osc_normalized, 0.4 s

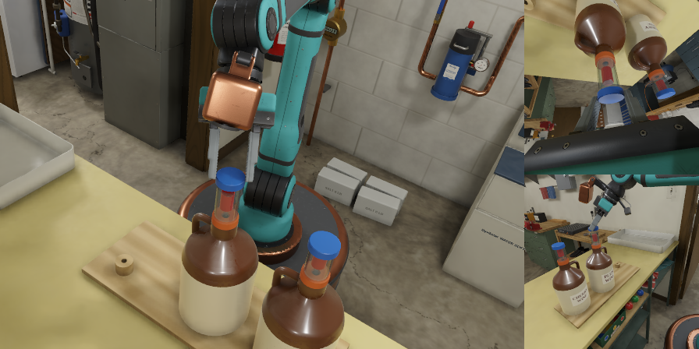R 644 -38 1134, 63 13 -77, -20 98 0, 43. Camera 1217 45 1591, -79 -5 -61, -17 98 14

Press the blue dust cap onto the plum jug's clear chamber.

[0.006, -0.005, -0.108, -0.011, 0.009, 0.000, 0.32]
